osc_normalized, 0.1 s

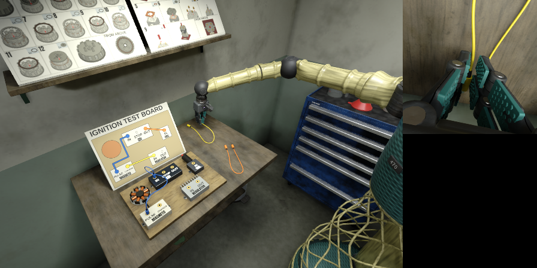R 898 -550 73, 9 -9 -99, 73 68 1, 12. Camera 735 532 803, 12 -79 -61, -99 -12 -3

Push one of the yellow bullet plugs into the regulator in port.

[-0.045, 0.080, 0.030, 0.002, 0.001, -0.159, 1.00]
